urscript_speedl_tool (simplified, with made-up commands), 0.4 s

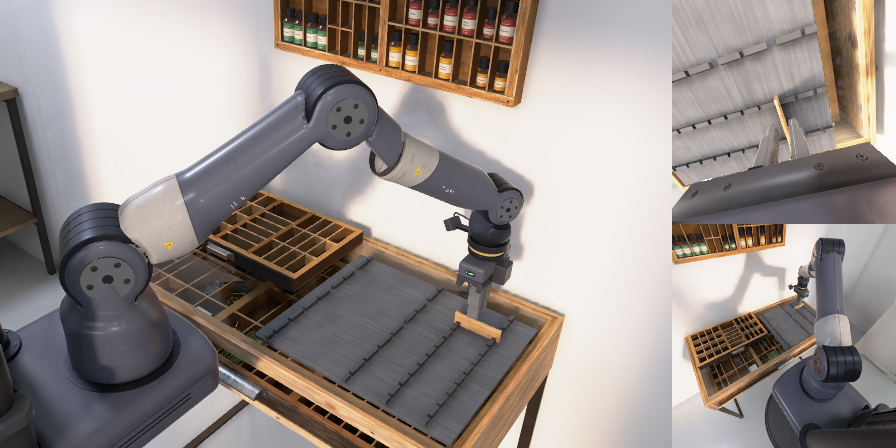R 272 720 929, 0 100 0, 60 0 80, 17. Base. Camera 780, 1 51 86, 100 -3 0

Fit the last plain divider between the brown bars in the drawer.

speedl(in_tool([-0.016, -0.002, 0.003, 0.00, 0.00, 0.00]), a=5)
rq_move(216)
set_base([0.000, 0.000, 0.000])
